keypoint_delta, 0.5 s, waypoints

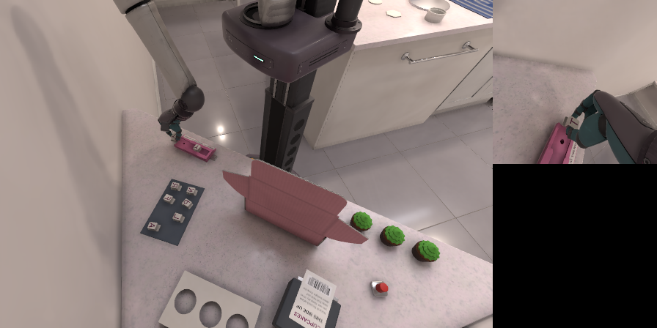R -264 648 571, 0 100 0, -88 0 47, 7, tips 15 32 124, 15 62 125, 7 45 63, -10 42 56, -22 42 51. Base. Camera 693, 1 82 57, 100 -1 0

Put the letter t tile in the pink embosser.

R501510500495499504507499498t500508498i501492498m500499501r500500500l500500500
